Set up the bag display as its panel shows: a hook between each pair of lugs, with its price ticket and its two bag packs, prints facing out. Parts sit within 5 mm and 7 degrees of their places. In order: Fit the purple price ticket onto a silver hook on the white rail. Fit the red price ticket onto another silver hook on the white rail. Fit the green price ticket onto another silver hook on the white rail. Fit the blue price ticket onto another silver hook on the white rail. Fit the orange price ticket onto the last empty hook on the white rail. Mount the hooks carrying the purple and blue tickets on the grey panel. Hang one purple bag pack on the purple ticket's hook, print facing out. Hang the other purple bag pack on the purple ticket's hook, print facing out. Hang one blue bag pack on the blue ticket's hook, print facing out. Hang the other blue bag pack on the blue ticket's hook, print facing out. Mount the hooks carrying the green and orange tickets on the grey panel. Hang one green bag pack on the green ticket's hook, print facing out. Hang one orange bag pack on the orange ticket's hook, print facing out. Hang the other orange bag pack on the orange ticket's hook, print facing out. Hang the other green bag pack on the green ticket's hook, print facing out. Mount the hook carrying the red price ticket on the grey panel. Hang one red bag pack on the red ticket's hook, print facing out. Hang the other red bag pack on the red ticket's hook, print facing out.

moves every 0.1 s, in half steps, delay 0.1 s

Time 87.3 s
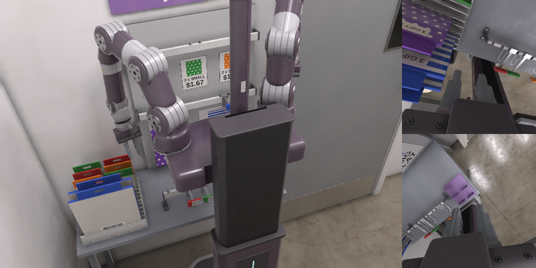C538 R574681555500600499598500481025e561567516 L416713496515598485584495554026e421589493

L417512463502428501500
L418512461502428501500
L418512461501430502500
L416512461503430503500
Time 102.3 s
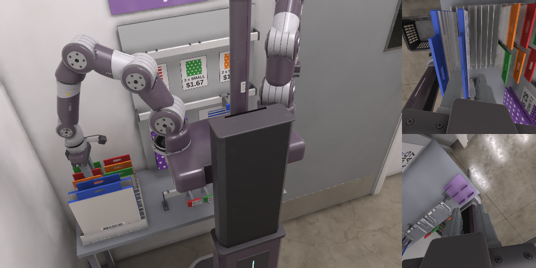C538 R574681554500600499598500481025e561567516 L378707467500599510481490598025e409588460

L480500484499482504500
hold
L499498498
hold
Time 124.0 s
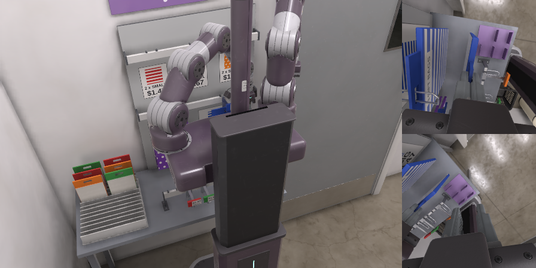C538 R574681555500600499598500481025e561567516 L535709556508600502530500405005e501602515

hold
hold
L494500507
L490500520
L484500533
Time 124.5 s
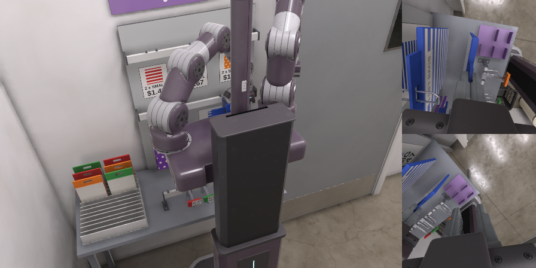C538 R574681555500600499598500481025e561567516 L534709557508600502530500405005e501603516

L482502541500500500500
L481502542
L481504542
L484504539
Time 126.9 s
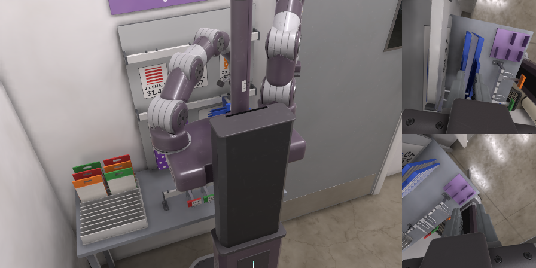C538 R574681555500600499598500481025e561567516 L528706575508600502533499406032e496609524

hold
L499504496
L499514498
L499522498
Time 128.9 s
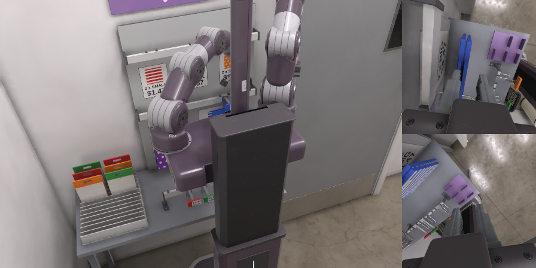C538 R574681555500600499598500481025e561567516 L532705571508600503533500405028e498606521

L532492411
L534494406
L532494413
L524496434
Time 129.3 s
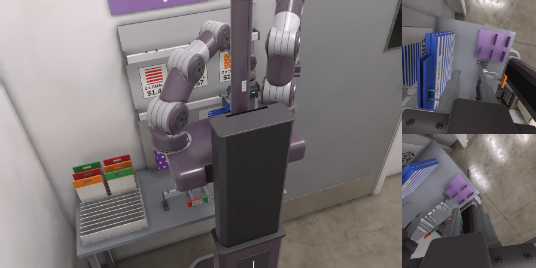C538 R574681555500600499598500481025e561567516 L539703552508600503533501405028e503598511

L514498458
L506498481
L500498494
L499498498498500499500
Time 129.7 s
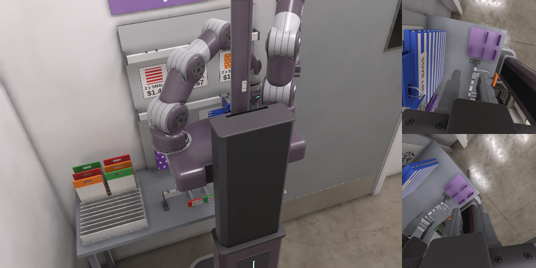C538 R574681555500600499598500481025e561567516 L541703547508600503533500406028e504597508

hold
hold
B499500500
B494500500
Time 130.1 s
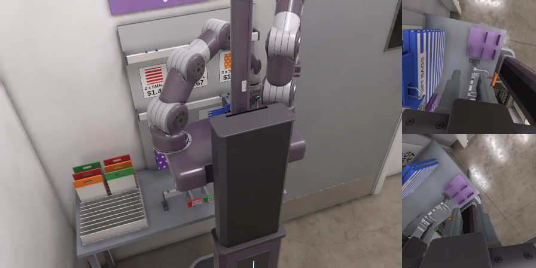C538 R574681555500600499598500481025e561567516 L541703547508600502533499406028e504597508

B485500500
B473500500
L501496490 B463500500
B453500500
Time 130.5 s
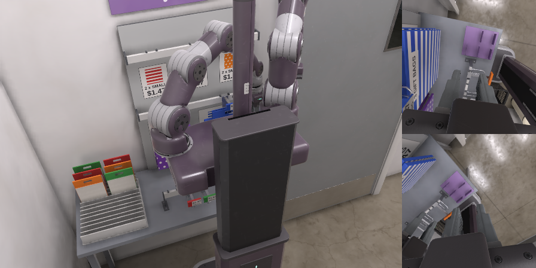C538 R576681548500600499598500481025e563567510 L543704541508600502533499406028e506597503

B445500500
B439500500
B434500501
B432500501
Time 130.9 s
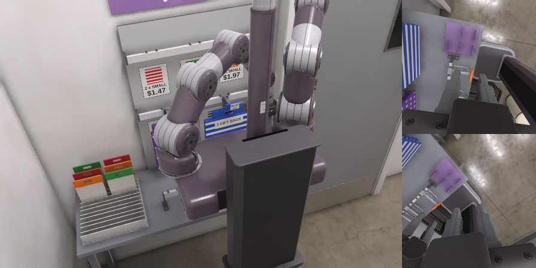C538 R585681521500600499598500481025e572567482 L552703514508600502533499406028e515597475

B431499500
B432499500
B435500500
B441500500
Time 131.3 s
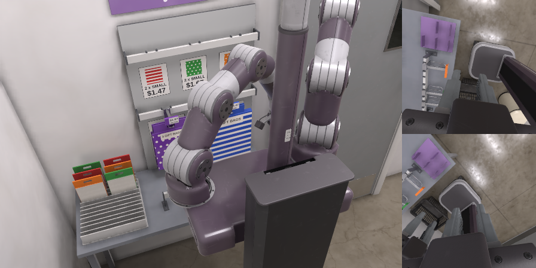C538 R595681494500600500598500481025e581567455 L562703487508600502533500406028e524597448

B448500500
B456500500
B466500500
B477500500
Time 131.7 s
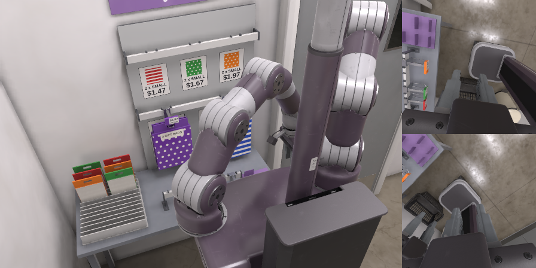C538 R601681475500600500598500481025e587567437 L568703468508600503533500406028e530597430

B488500500
hold
hold
hold
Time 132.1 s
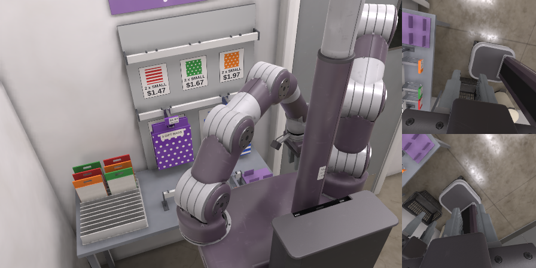C538 R602681473500600499598500481025e588567434 L568703466508600502533499406028e531597427

hold
hold
hold
hold
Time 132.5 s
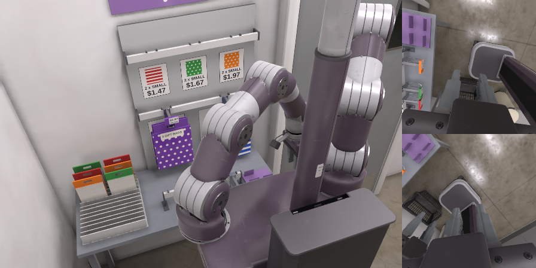C538 R602681473500600499598500481025e588567434 L568703466508600502533499406028e531597427

hold
R496500501
R488502505500498500500 L489504503500496500500
R478508510500496500500 L479510506502490499500
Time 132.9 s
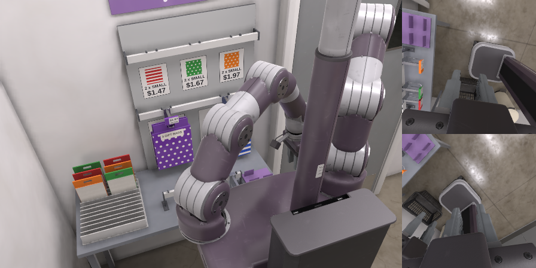C538 R601682474500600499598500482025e588568435 L568704466508600502534499406028e531597427

R458516523502492501500 L461518513502480499500
R439526536502488501504 L445526524502470499500
R425532549502484501500 L433534530502464499500
R415536554502482501500 L425540534504462499500
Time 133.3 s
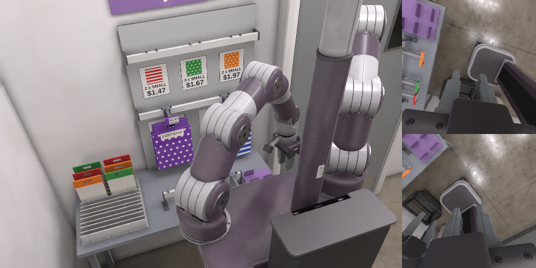C538 R590687481500600500599500490029e584571443 L558709471509599505552500414028e527599431

R413538556504482501500 L423540534505460497500
R413538556504482501500 L424538532505460497500
R413538554504482501500 L425538530504460499500
R413536554503482503500 L425540530506460500500
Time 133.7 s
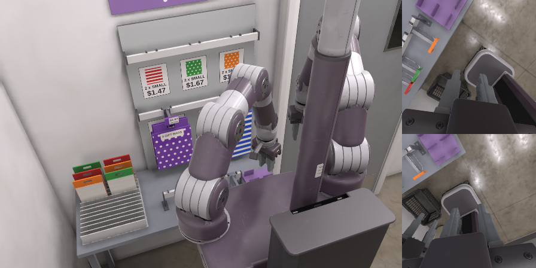C538 R573695494501600501600499503029e575579455 L542718479508599510574501433028e520603438

R413536556503482503500 L426538532506460500500
R413538556503482503500 L426538532504460499500
R413540554504482501500 L425538534504460499500
R414542552504482501500 L423538534504460499500
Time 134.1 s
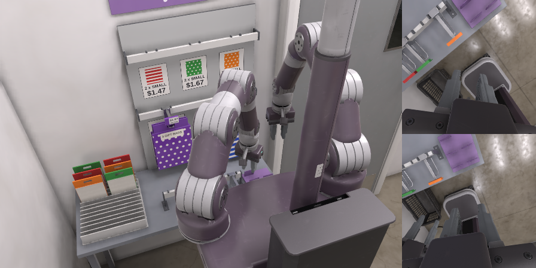C538 R555704506500600502599500515029e565589465 L527726486505599515590502457028e512610444

R414548550506484502500 L424538532506460500500
R419556543505486504500 L424538532506460500500
R424566538507486504500 L424538532507460498500
R430574532509486505500 L424540532504460499500
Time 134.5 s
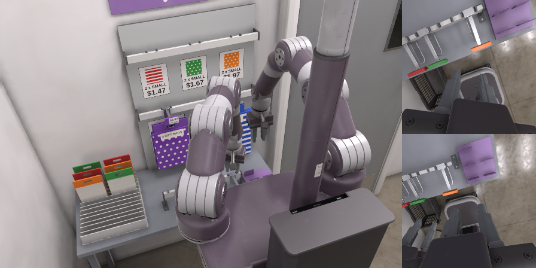C538 R538716516499600505597500526029e555603473 L511735494501598519599502485028e504618449

R437584523510490503500 L424544532504460499500
R444590515512492503500 L424550532504460499500
R454596507511494505500 L426564531506462500500
R463598499511496505500 L433578530506464500500
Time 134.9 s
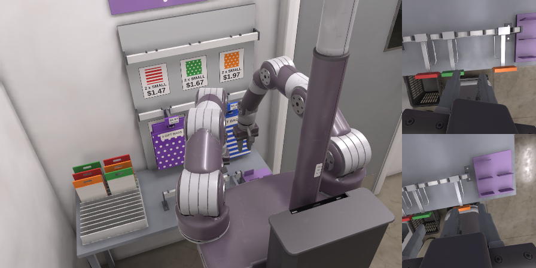C538 R527735520497599511595500532029e547621476 L495746501496598521599501513028e495630453

R469602493513498506500 L443586523504470499500
R474600488513500506500 L455582518504476499500
R477594487512500503500 L471562512504484501500
R481582488512500503500 L483538508502490501500
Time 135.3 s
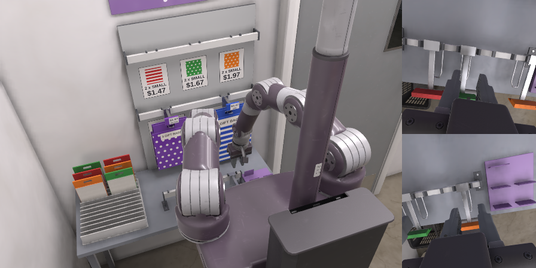C538 R521756519494598518595500533029e542639476 L486763506493597522595500531028e490649454

R486560490509500505500 L493516502
R493536494505500504500
R497516497
hold
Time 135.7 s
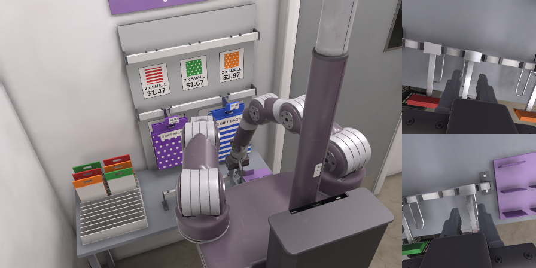C538 R519765518492597522594500533029e541649475 L485765506493597522594500533028e489652454

R501498498
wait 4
R499496498 L502498499
hold
hold
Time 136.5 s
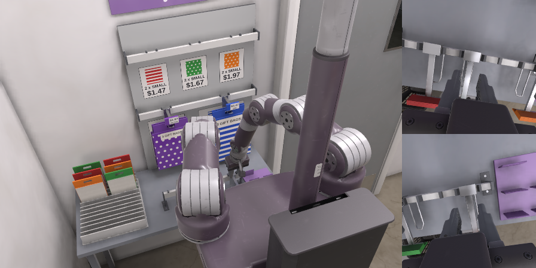C538 R518765518492597522594500533029e541648475 L485765506493597522594500533028e490652454

hold
R503510497 L499508498
R505522497 L499522496
R505536497 L501536496501502502500
R502542499 L501542498
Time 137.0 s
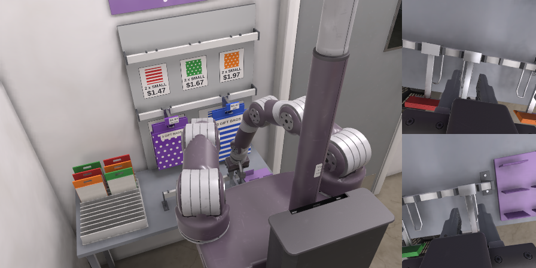C538 R519768517492597522594500533029e541651474 L485768506493597522594500533028e489654453

R503540497 L501538498
R501528498502500501500 L501528496
R501514498 L501512498
hold
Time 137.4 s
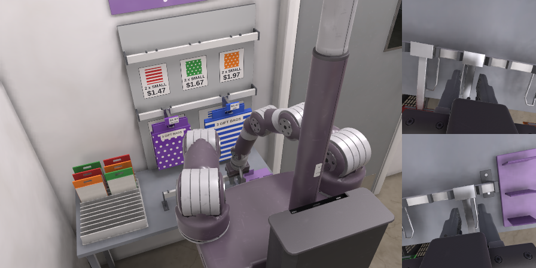C538 R519776517492597522595500533029e542660473 L485776506492597522595501532028e490664452

hold
R501498496500500500478 L501498498500500500479
hold
hold
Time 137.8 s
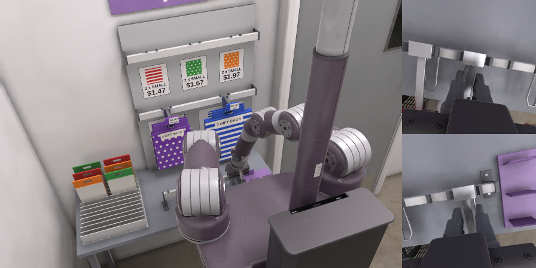C538 R519777517492597522595500533011e542661473 L485776506492597523595500532011e490664452

hold
R501496498 L499496498
R501484498 L499484498
R501470498 L501470498
R501454496 L501454496
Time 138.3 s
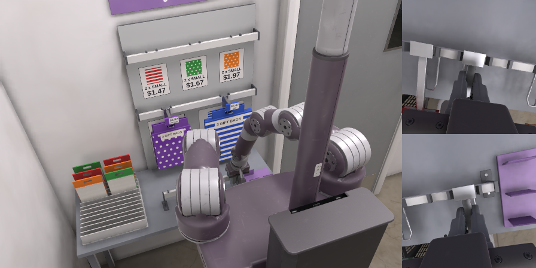C538 R519774517492597522595500533011e542657474 L485774506492597522595500532012e490661452

R502444494500500500500 L502444494500500500500
R503430488497500497500 L503432490496500499500
R505418485491500495500 L506420485490500497500
R511402478488500497500 L511404478488500497500
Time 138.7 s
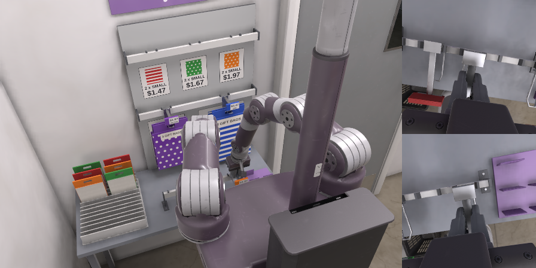C538 R520763516493598521594500533011e541647474 L485763505493597521595500532012e490651453

R517392472488500497500 L517392472489500495500
R529392467 L523392463
R537394461495500496500 L529394457494500498500
R542396456 L534396454
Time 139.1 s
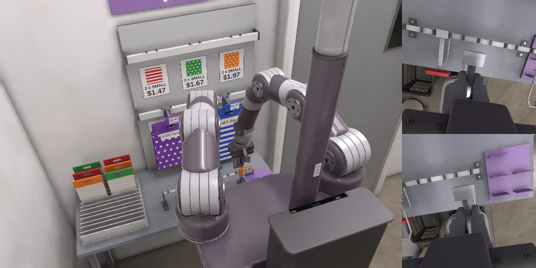C538 R524741511495599515594500533011e542625474 L489741499495599516595500532012e491628452

R542400456 L536398454
R544400457 L536398454
R544400457 L535400452496498499500
R544398457496502499500 L535398452
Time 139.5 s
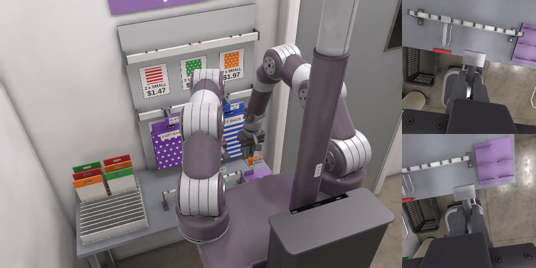C538 R533720502495599515594500533011e549603467 L496720490495599515595500532012e495607444

R542398456 L535398452
R542398458 L537398452
R542398456 L537398452
R542400456 L534400454496500499500
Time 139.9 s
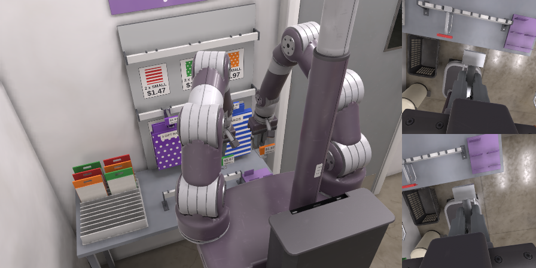C538 R542696492495599514595500532011e560580451 L504697479495599514595500533012e499585428

R544400457497500497500 L534398454
R542398458 L536398454
R542398458 L536398454
R542398456498500499500 L535398452
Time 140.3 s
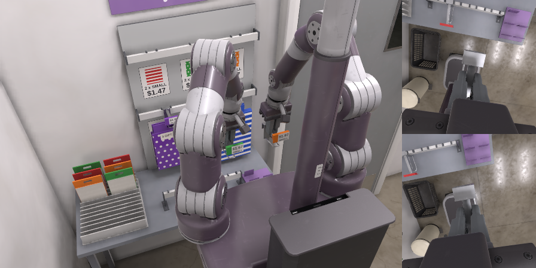C538 R551676484496599513595500532011e570567432 L511676470495599513595500532012e499573412

R542400458 L535398452496500499500
R539406459e535468416 L534404456e497482462
R535416465 L530416463
R526436474 L521436471
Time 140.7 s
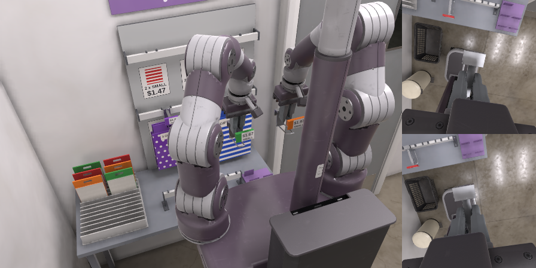C538 R559658476495599513595500533011e577562417 L517658462495599512595501532012e498568401

R515460484 L512460481
R506480493498500499500 L507480492
hold
hold
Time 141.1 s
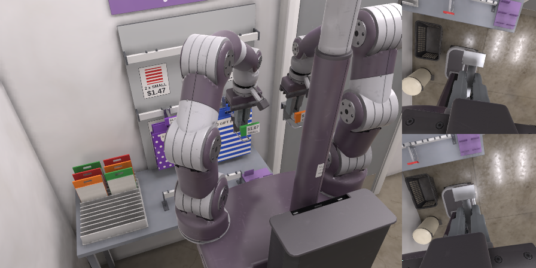C538 R562651473496599512595500532011e580560408 L520651459496599512595500532012e497565395

hold
R499496498
hold
hold
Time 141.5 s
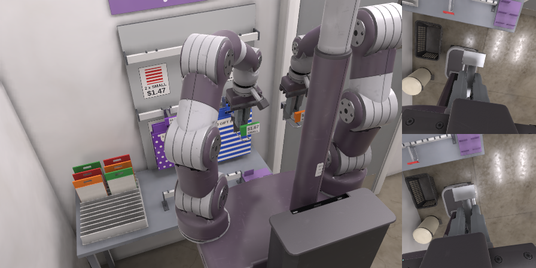C538 R562651473496599511595500532011e580560408 L520651459496599511595500532012e497565395

L499498498
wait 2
R501494498 L499494498
R501482498e499484502 L499482498e500484500
R499466498e499466502 L499466498e499466502
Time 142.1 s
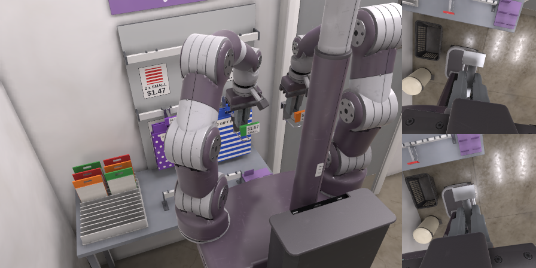C538 R562651473496599511595500532011e580559408 L520651459496599511595500532012e497564394

R499454498e499454502 L500454500e499454502
R499444498e501454498 L499446498e499454498
R500442500e501454496 L499444498e499454498
R499450498e500456500 L499450498e500454500
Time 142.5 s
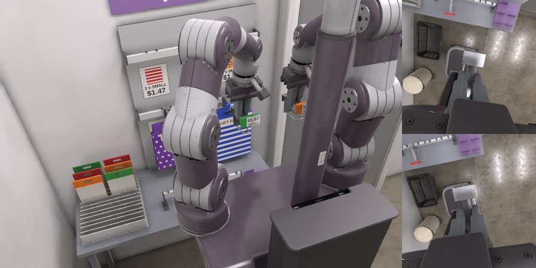C538 R562642473496599511595500532011e580552408 L520642459496599511595500532012e497557394

R499456498e499456502 L501454498e501456502
R499456498e499456502 L500456500e500456500
R501458498e499456504 L500460500e501456502
R501470498e498462506 L499472498e501462504
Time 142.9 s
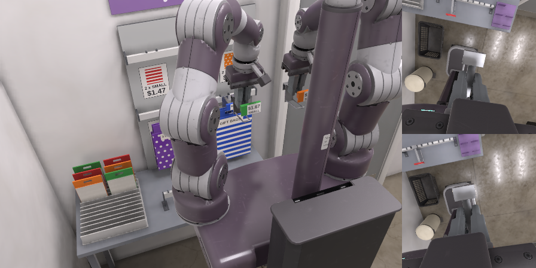C538 R561632473496599511595500532011e580542408 L520632459496599511595500532012e497547394

L499486498
hold
hold
hold
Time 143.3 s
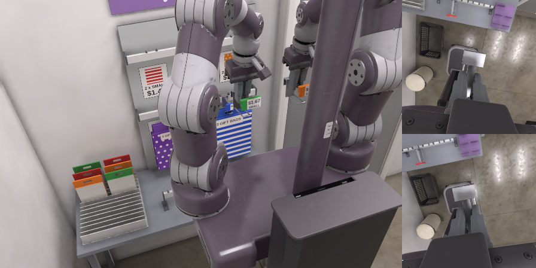C538 R562629473496599511595500532011e580537408 L520629459496599511595500532012e497542395

hold
B501500500
B506500500
B514500500
